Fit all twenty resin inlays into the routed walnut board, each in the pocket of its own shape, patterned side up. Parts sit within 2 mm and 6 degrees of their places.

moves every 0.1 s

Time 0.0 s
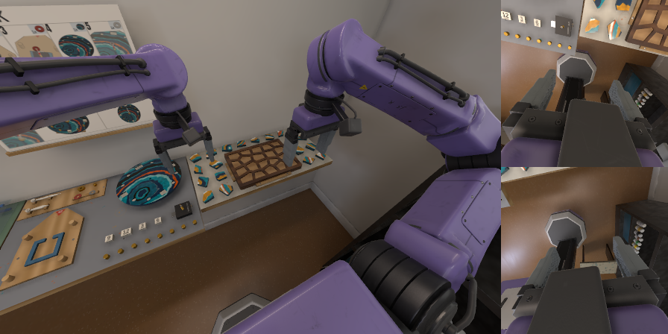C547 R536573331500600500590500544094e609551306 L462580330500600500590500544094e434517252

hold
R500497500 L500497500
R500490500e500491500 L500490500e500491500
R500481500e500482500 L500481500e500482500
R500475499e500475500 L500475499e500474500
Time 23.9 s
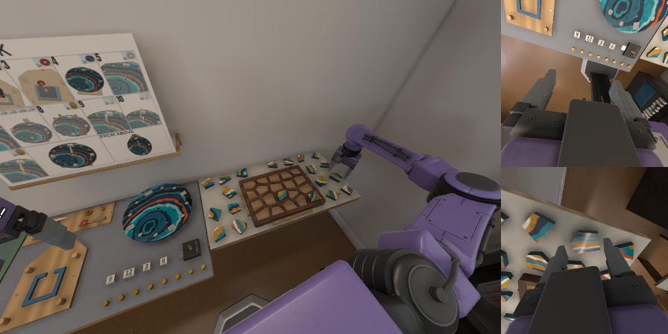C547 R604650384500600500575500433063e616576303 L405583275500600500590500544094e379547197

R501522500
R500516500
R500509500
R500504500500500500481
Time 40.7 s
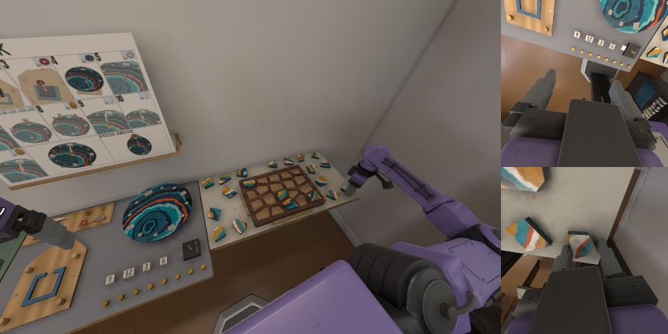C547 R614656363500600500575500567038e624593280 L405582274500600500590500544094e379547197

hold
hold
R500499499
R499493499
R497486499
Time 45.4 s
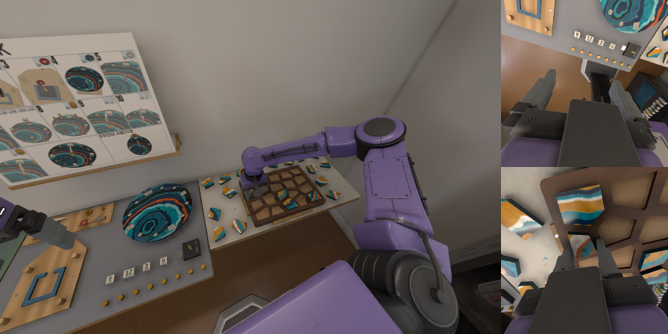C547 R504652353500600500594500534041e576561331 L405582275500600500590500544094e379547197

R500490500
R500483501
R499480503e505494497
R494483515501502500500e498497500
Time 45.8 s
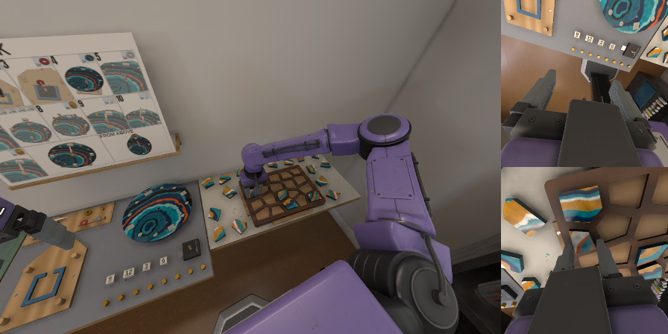C547 R504648354500600500594500534041e577559330 L405582274500600500590500544094e379547197

R488488530503504501523
R480495551505506501500
R474498566507507502500e462507511
R472500570507507502500e457512511
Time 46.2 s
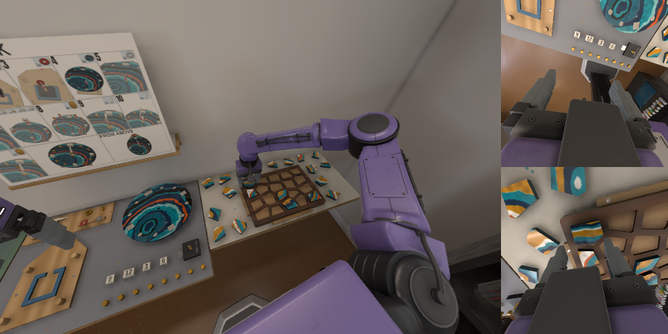C547 R498644368499600505596500528064e569559333 L405582275500600500590500544094e379547197

R474500565507507502500e459516509
R481500547506505502500e470512505
R489500529
R495500513
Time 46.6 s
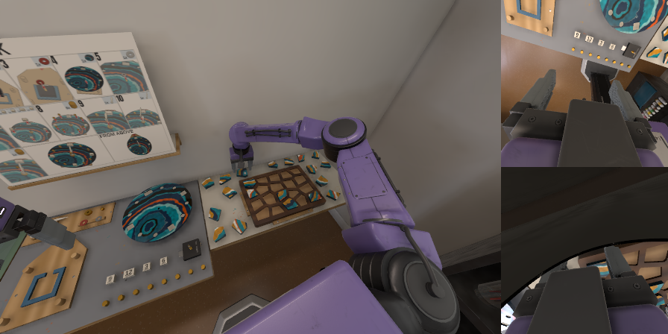C547 R491644386498599511598500522064e558563335 L405582274500600500590500544094e379547197

hold
R500499502
hold
hold
R500500500
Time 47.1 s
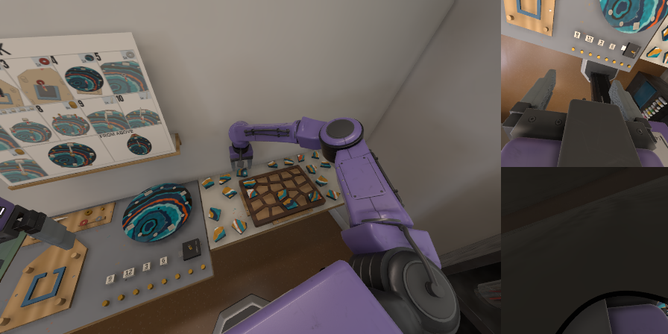C547 R490644387497599512598500522064e557564335 L405582274500600500590500544094e379547197

R500501500500501500500
R500508500
R500517500
R500525500
R500527500
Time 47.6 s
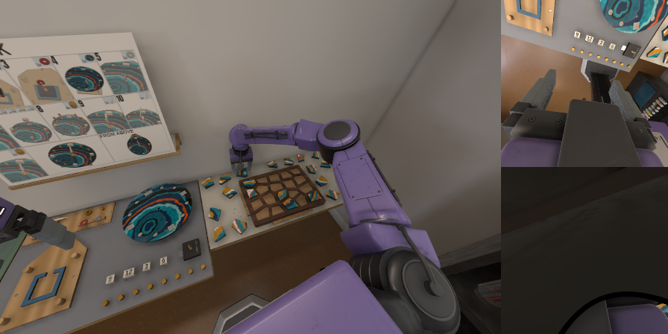C547 R490649387498599511598500521064e556566335 L405582275500600500590500544094e379547197

R500522500
R500516500
R501509499
R501504500500500500480
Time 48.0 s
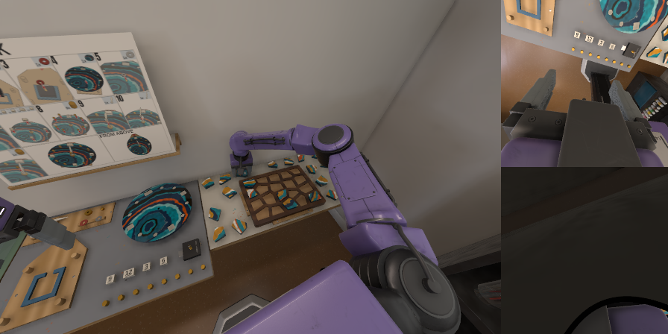C547 R490655387498599511598500521064e555568336 L405582274500600500590500544094e379547197

R500501500
hold
hold
R500500500
R500494500
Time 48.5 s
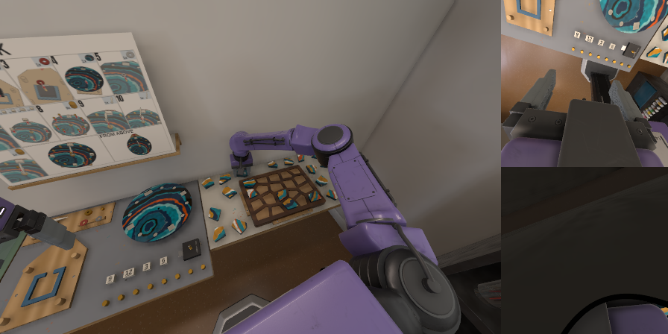C547 R490656387498599511598500521053e554569336 L405582275500600500590500544094e379547197

R501486500e506495499
R501475499500499500500e508490499
R502469498500497500500e510486498
R506472492500489499500e515487498
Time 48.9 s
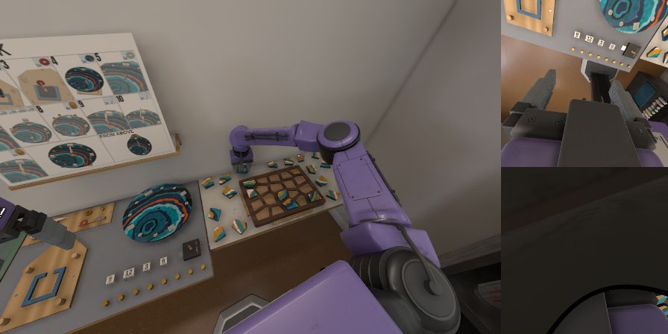C547 R491648387497599512597500523053e557566335 L405583275500600500590500544094e379547197

R513481486499479498500
R522490476498464498500
R529495469497453498500e543501494
R534499462496445498500e551506490
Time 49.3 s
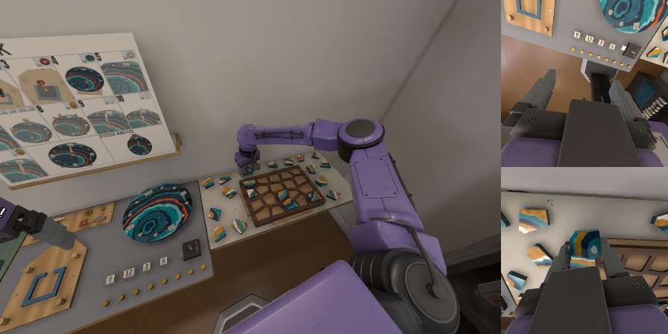C547 R498644379495600508579499561053e568563334 L405583274500600500590500544094e379547197

R536500460497441498500e550510488
R536500459497439499500e551511484
R536500460498439500500
R536501459498439501500
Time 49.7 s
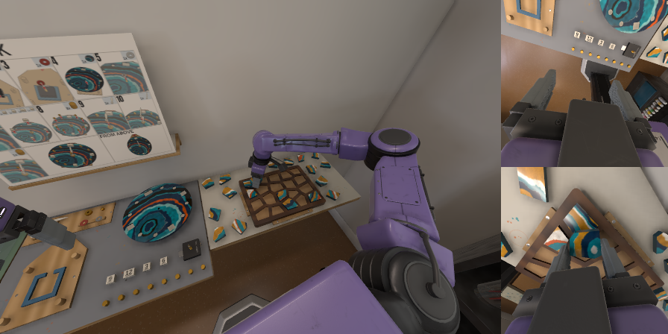C547 R511644365492600502520500598053e585567329 L405583275500600500590500544094e379547197

R536502460498440502500
R533504463499445503500
R529506468499452503500
R520508477499465503500
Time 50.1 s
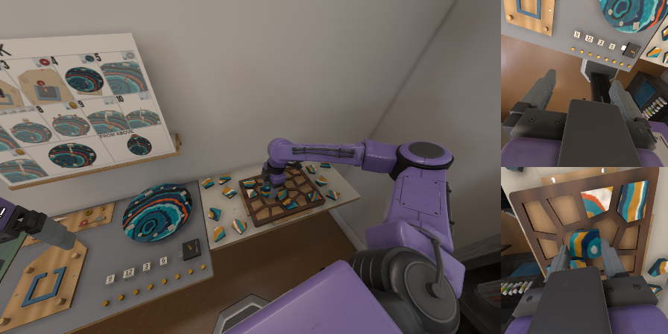C547 R522645353490599495458500591053e599570321 L405583275500600500590500544094e378547197

R512507485499478502500
R505505493
hold
hold
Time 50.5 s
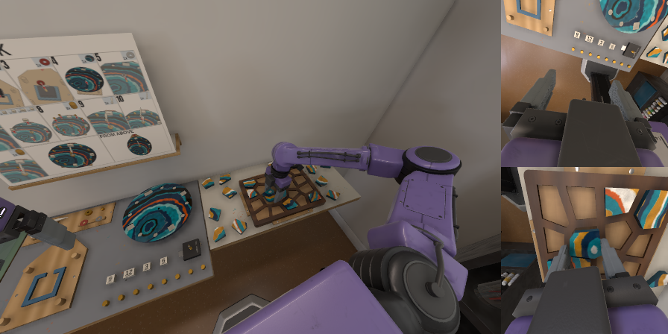C547 R524647351489599493446500584053e603571318 L405583274500600500590500544094e379547197

hold
R501503500
R501506500e499506501
R500508500500500499500
R500508500
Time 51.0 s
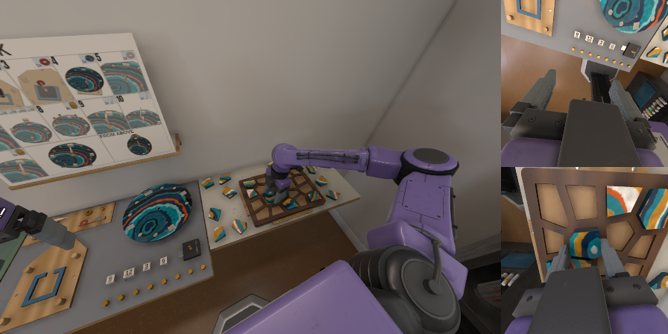C547 R524648351490599493446500584053e602573319 L405583275500600500590500544094e379547197

R500508500
R500507500501500500500
R500506500
R500505500
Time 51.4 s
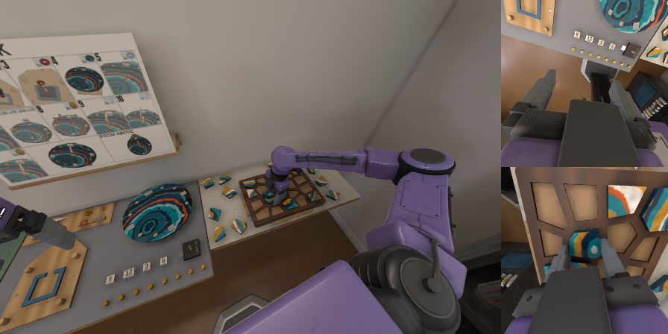C547 R524651351490599494446500584053e602573319 L405583275500600500590500544094e379547197

hold
hold
hold
R500501500500500500510
R500501500500500500504
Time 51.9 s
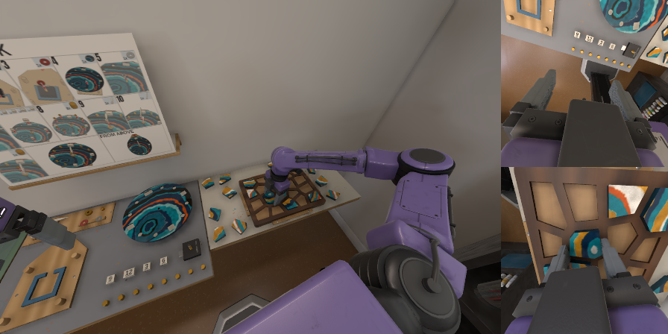C547 R524652351490599494446500584055e602573319 L405583275500600500590500544094e379547197

hold
hold
R500498500
R500493500
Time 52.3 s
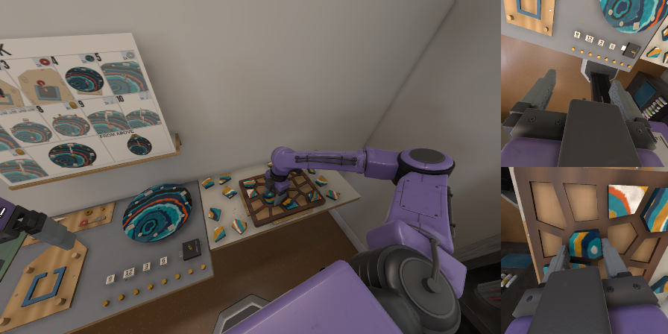C547 R524652351490599494446500584057e602573319 L405583275500600500590500544094e379547197

R500487500
R499481500
R491481502500499500500
R479486504501497499500
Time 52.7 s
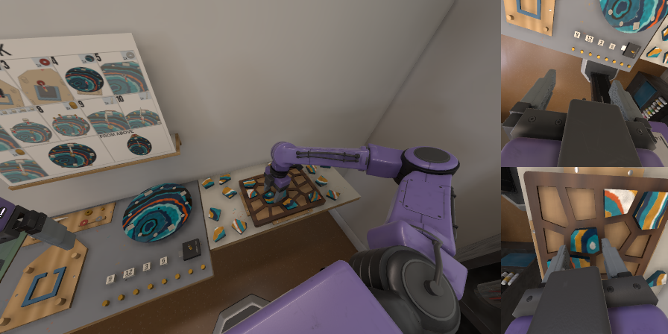C547 R522646351490599494445500584057e602572319 L405582275500600500590500544094e378547197

R461493509502495498510
R443498513503493496500
R429500517503491496500e429493537
R421500518504490496500e420496533
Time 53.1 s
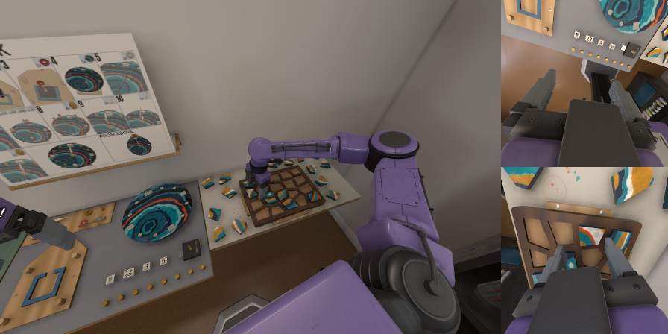C547 R503645355495600496438500579067e586568329 L405582274500600500590500544094e379547197

R422500517504490496500e421500524
R429500515504491497500
R444500512503493497500
R463500508502495499500
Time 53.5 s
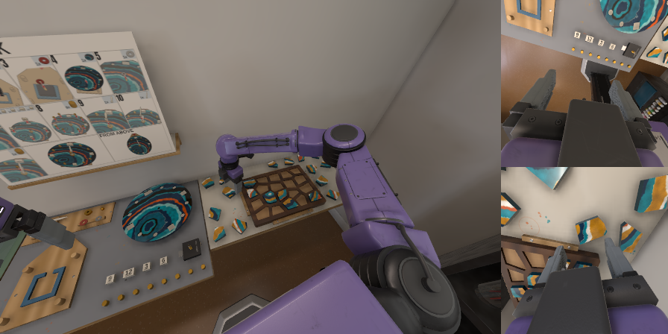C547 R482644360500600499431501573067e560568335 L405582274500600500590500544094e379546197

R480500504
hold
R498500501
hold
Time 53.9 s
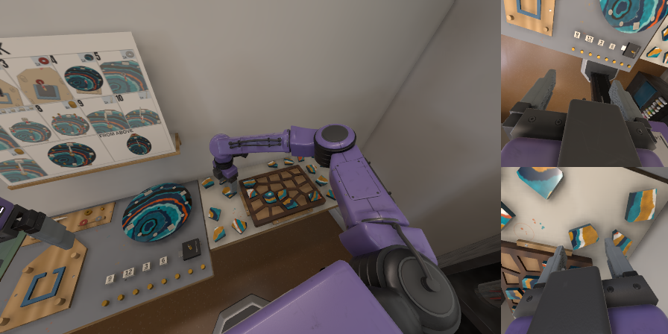C547 R477644361500600500430500571067e554568336 L405582275500600500590500544094e379546197

hold
hold
R500509500
R501517500
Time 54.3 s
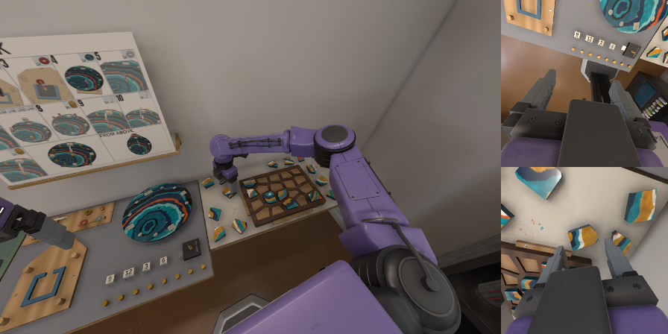C547 R477646361500600500430500571067e554569336 L405582275500600500590500544094e379547197

R501525500
R501526500e497514501
R500523500e497515501
R500517500
